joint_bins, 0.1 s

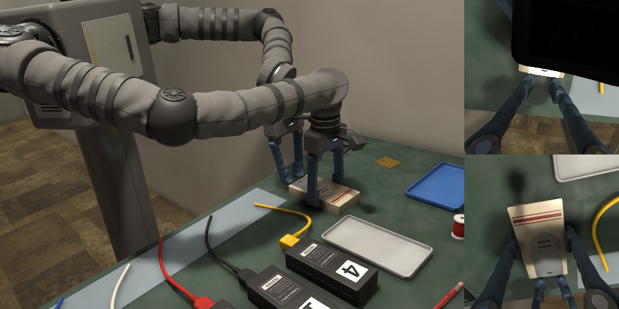R joints 71 5 -81 61 -142 105 51, 597 17 20, -2 1 -100, -48 -88 0, 79. L joints 82 28 -102 102 99 -86 74, 504 63 31, 10 -6 -99, -48 -88 0, 27. Camera 731 -763 495, -38 83 -41, 92 37 -13

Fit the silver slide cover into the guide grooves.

128 128 128 128 128 128 128 123 128 128 128 128 128 128 128 55
